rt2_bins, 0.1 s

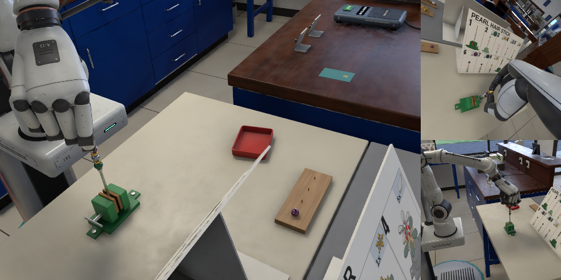R 498 -160 188, -2 0 -100, 80 -61 -2, 0, tips 24 51 154, 26 80 157, 9 62 91, -14 58 81, -31 58 73. Camera 992 -450 579, -49 62 -61, 82 57 -8

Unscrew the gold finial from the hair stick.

0 128 127 128 128 128 146 255 128 128 128 128 128 128 128 129 127 128 128 128 128 128 128
